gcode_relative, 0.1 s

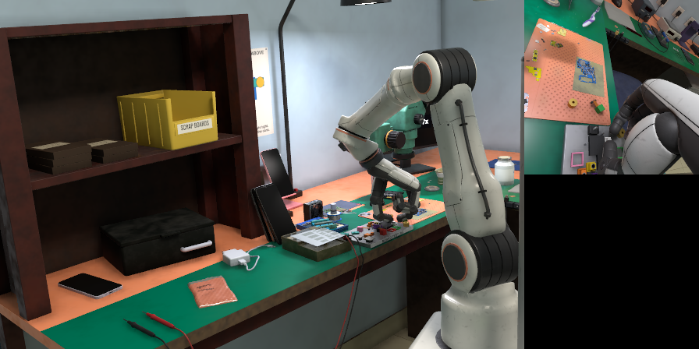R 374 -398 19, 5 5 -100, -72 -69 -7, 3, tips 24 50 155, 25 85 157, 9 63 99, -14 57 89, -30 56 81. Camera -201 1183 560, 52 -83 -22, -86 -51 -8

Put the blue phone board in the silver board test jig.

G91 G1 X-0.1 Y0.1 Z3.1 A0.0 B0.0 C0.0 S2.3
M100 (middle) 0.4 -0.1 1.0
M100 (ring) 0.0 -0.1 0.9
M100 (little) 0.4 -0.4 1.2
